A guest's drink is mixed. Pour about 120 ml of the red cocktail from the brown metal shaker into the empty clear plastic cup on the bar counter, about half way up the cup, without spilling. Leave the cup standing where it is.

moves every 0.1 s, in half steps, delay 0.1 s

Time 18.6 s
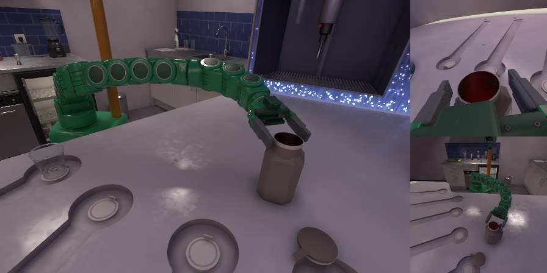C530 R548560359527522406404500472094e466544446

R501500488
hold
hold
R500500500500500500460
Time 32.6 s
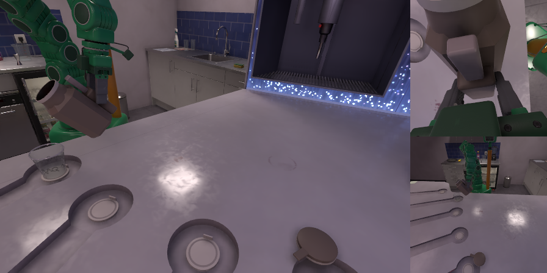C530 R416558406490599489430501572052e366475440

R484522500525500474500e425546449
R493532499524500476500e438556449
R495526496523500477500e448552457
R494514495520500480500e456536468
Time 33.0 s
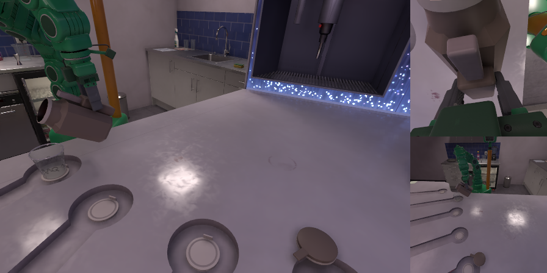C530 R413564407510599509431500572052e348485429

R494500495515500484500e469520481
R495492496511500489500e479510488
R497490498509500492500e488500493
R497492498507500495500e494496498
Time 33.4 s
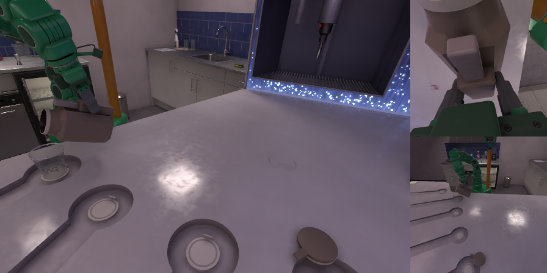C530 R412565406521596520431500572052e340491424

Re497496500
hold
R500496500500500500500
hold
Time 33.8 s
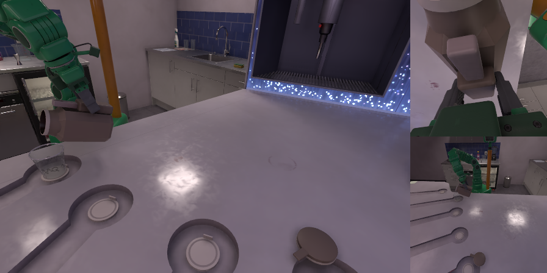C530 R412564406523595522430500572052e339491423

hold
hold
hold
hold
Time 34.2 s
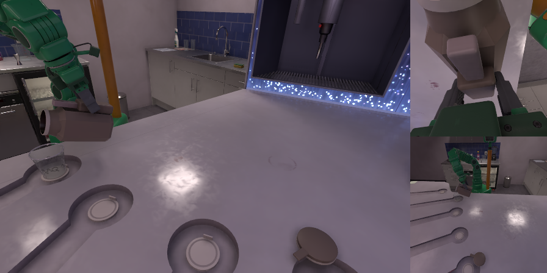C530 R412564406523595522430500572052e339491423

hold
hold
hold
hold
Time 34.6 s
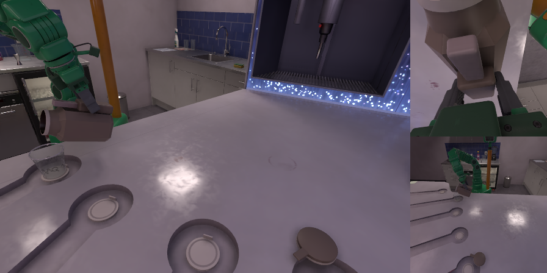C530 R412564406523595522430500572052e339491423

hold
hold
R496494499504500495500e491500498
R492490497510500490500e479506494
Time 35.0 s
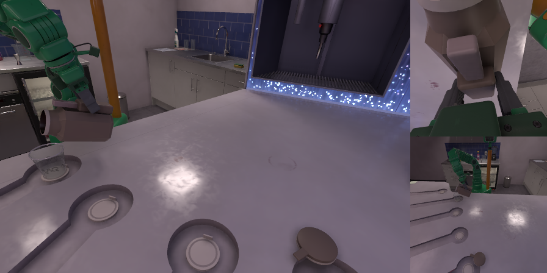C530 R412564406523595523430500572052e339491423

R488486496514500485500e473508489
R487484495514500485500e472510491
R489484494513500487500e477508490
R492486494510500490500e485504493
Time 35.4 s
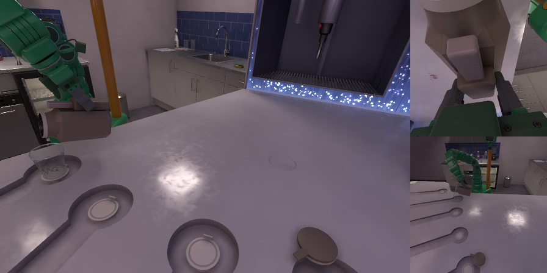C530 R410562405533589532430500572052e333493421

R494490495506500492500e491500495
R495490496504500495500e494496498
R497492498502500497500e498494499
R500494497502500497500e502492501
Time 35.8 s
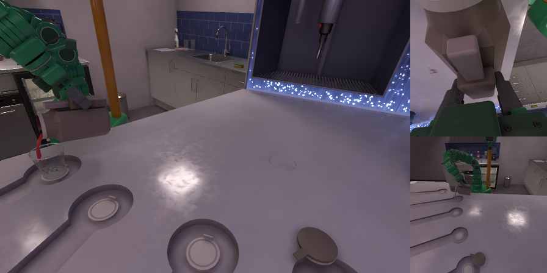C530 R409560404538585537430500572052e331494420

Re502494501
hold
hold
hold
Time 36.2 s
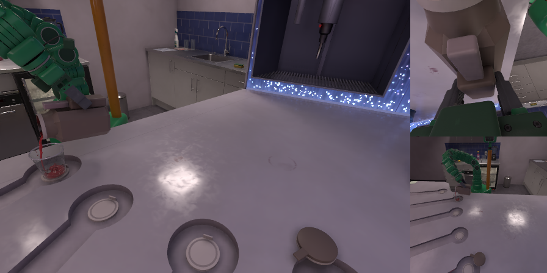C530 R409560404539584538430500572052e331493420

hold
hold
hold
R498496499
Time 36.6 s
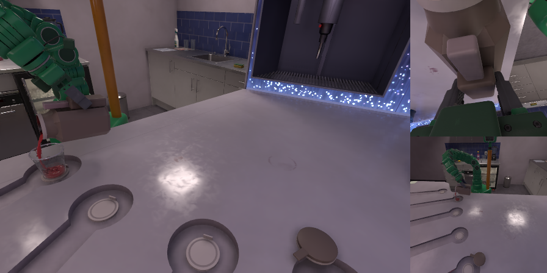C530 R409560404539584538430500572052e331493420

R497496498501500498500e499492502
R497494498502500497500e502490501
R497494498504500498500e500492500
Re502492501
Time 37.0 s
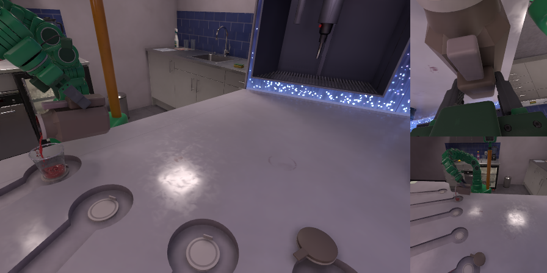C530 R408559403540583539430500572052e331492420

R497496498501500498500e500494500
R497494498502500497500e499492502
Re500494500
R498496499502500497500
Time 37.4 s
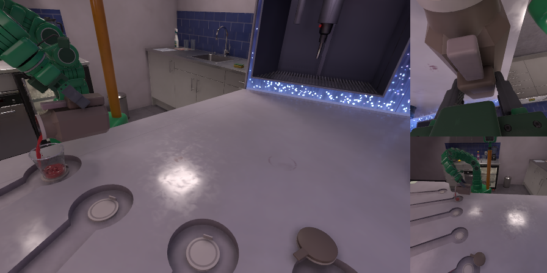C530 R408559403541582540430500572052e331491420

R498494499502500497500
hold
hold
hold
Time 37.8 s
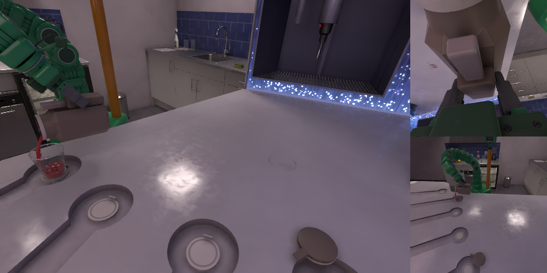C530 R408558403543581541430500572052e330492419

hold
hold
hold
hold
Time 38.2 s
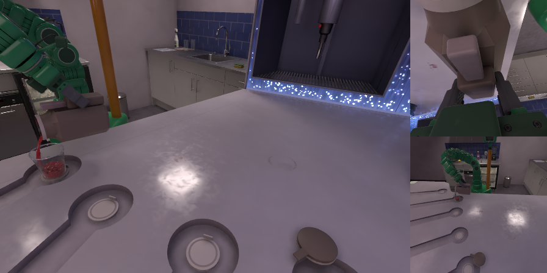C530 R408558403543581541430500572052e330492419

R498498499
R498496499501500498500
R498496499
hold
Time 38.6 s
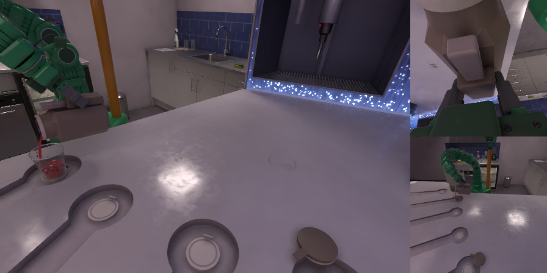C530 R407558403543580542430500572052e330492419

R498496499
R498496499501500498500
hold
R498496499
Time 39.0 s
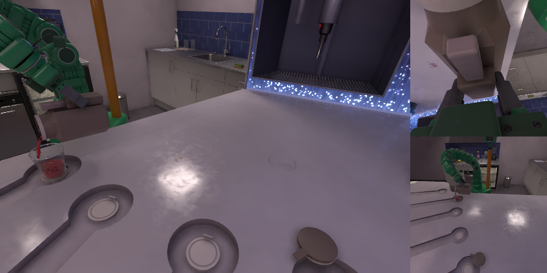C530 R407558403544579542430500572052e330492419

R498496499501500498500
R500498500500500500500
R503502502496500505500
R507504508491500511500
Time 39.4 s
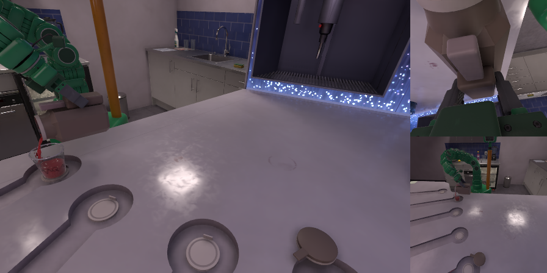C530 R407558403543580542430500572052e330493419

R511506511484500518500
R515504514477500523500
R512496514475500526500
R511486511475500526500
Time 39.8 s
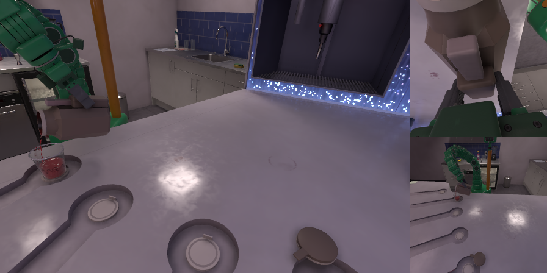C530 R410560405531590530430500572052e337485425

R513480510475500526500
R513476510475500526500
R518478506476500524500
R526484505476498524500
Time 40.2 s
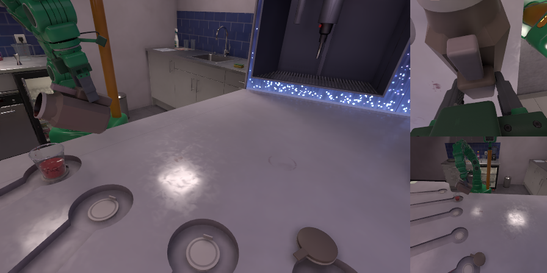C530 R413556407512599511431500572052e352472438

R533494503475498526500
R538504500473498525500
R542514498473496525500
R545518497473494525500
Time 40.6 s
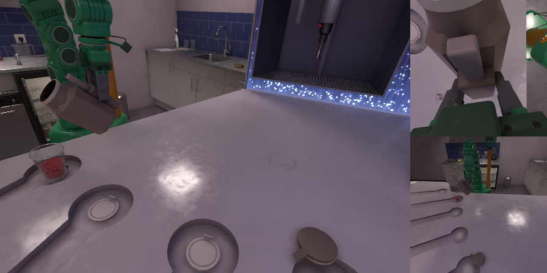C530 R420556407492599492430500571052e373466450

R552524495473492525500
R556526493474492523500
R559528493474490523500
R561530490472488523500
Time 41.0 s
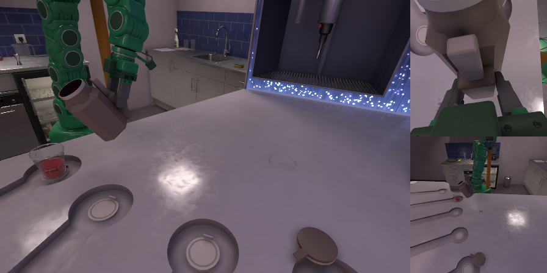C530 R431561406475593472426500567052e398470461

R568532487473488522500e608556547
R575530485474486520500e603562540
R584530484472484519500e603568537
R592526483474482517500e597572535
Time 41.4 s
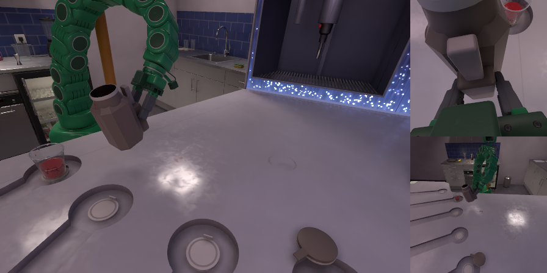C530 R447569402464580452420499560052e422482471

R601524485476482514500e590572527
R602520483480482510500
R607516487484480508500
R608508488488480506500
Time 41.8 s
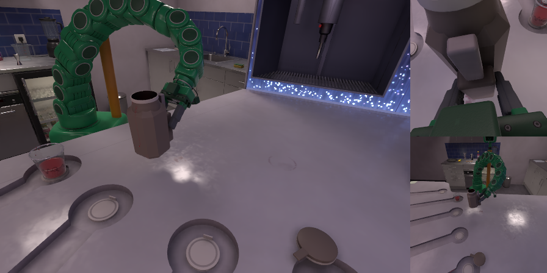C530 R469573399464567435413500549052e442497477

R609506491493480502500
R607502493496480499500
R606502494496482499500
R601506495497482500500
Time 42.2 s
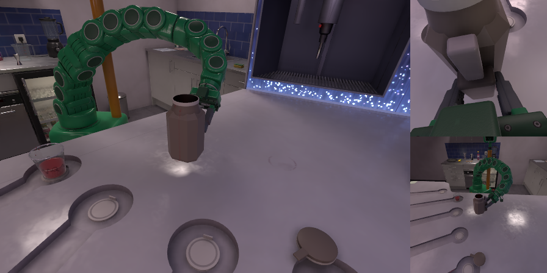C530 R493575398472564428407499536052e454508476

R589516493498484499500
R577526492498486499500e539546482
R555538492498490499500
R532542495
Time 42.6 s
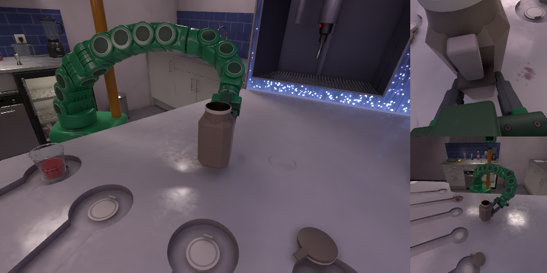C530 R512580397480563425403499525052e464519472

R512538494498498499500
R501534496
R498524496
R498514499
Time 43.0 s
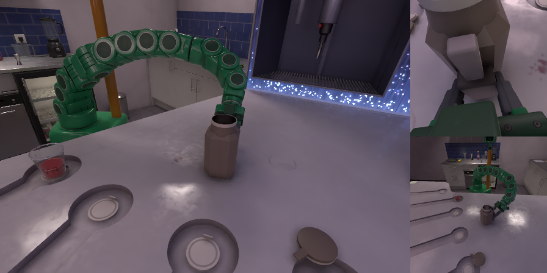C530 R514588397482563425403500524052e467525470

R500504500
hold
hold
R500498500
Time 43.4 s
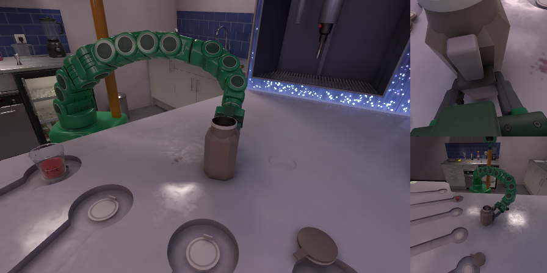C530 R514589397481563425403500524052e467527470

hold
R500498500500500500500
hold
hold
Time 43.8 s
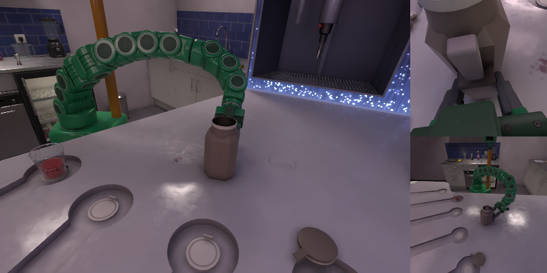C530 R515589397481563425403500524052e467527470

hold
hold
hold
R500498500500500500521
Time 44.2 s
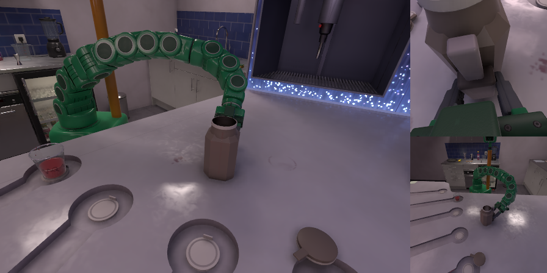C530 R514589397481563425403500524052e467527470

R500500500
hold
hold
R500498500500500500521
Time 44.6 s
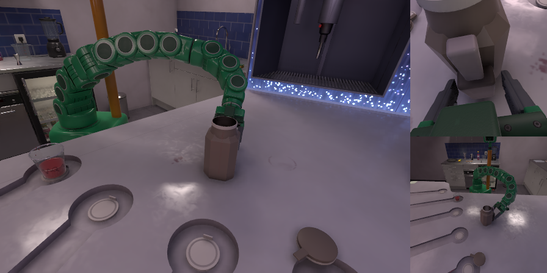C530 R515589397481563425403499524073e467527470

R501492508498500499500
R504482524
R510466546
R515448565
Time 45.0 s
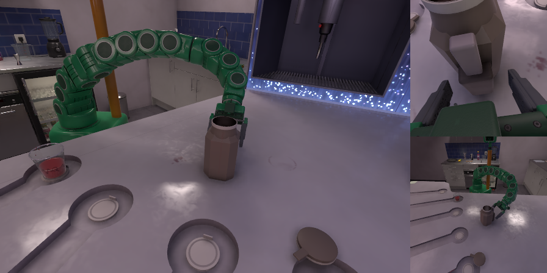C530 R515586400482563424403500524094e467526472

R518440575
R517440569
R516450558
R509470537
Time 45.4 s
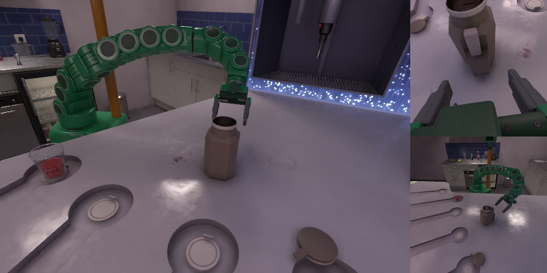C530 R519574415482563424403501524094e467521481

R505484519
R499494507
R499498502
hold
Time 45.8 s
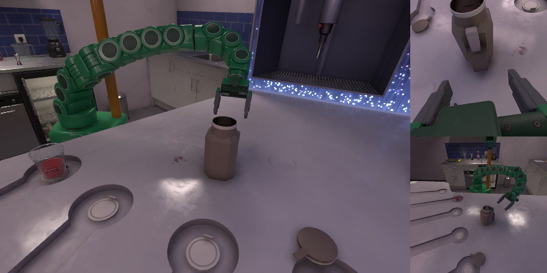C530 R520571419482563424403500524094e467521484

hold
R499504494
R497510488
R492520471
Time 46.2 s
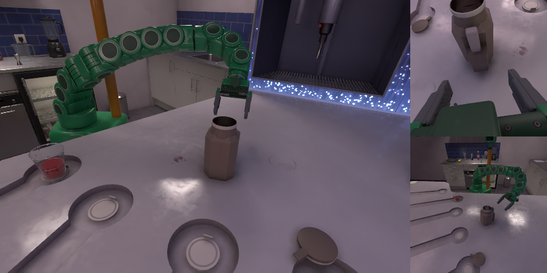C530 R520572418482563424403500524094e467521484

R487530455
R486538443503502500500
R486544441
R484544442503500500500
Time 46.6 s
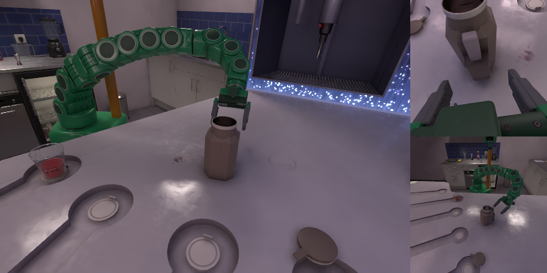C530 R518579408481564425403500525094e467523478

R487540449503500500483
R491532460
R492526468
R493518477
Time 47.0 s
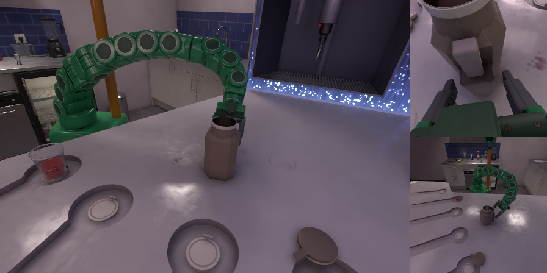C530 R515587398481564426403500525077e467526470

R495512486
R498506493
hold
R500500500500500500460
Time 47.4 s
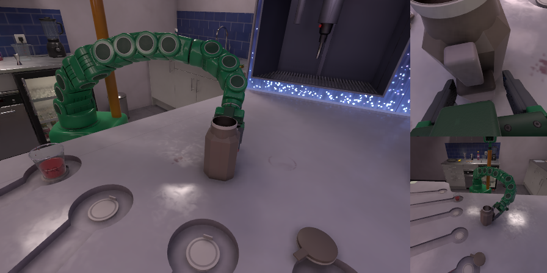C530 R514590395481565426403500525077e467527468

R500498500500500500460
R500498500500500500460
R500500500500500500460
R500500500498498499490
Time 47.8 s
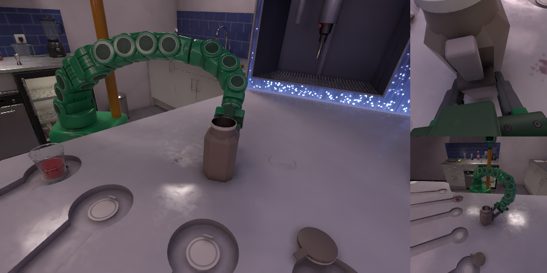C530 R514589395481565426403500525052e467527468

R500492500500498500490
R500482500499500502490
R500462500e501480506
R500444500
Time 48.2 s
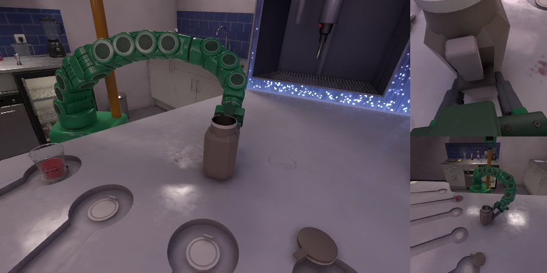C530 R514587395481565426403500525052e466526468

R500450500
R500476500
hold
hold
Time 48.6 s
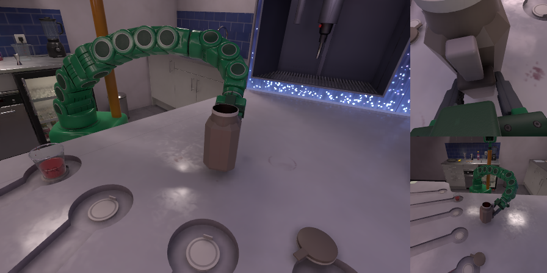C530 R514580395481565426403500524052e466521469

R497486500
R492478501497502500500
R469476501497508500500
R440478502497514500500
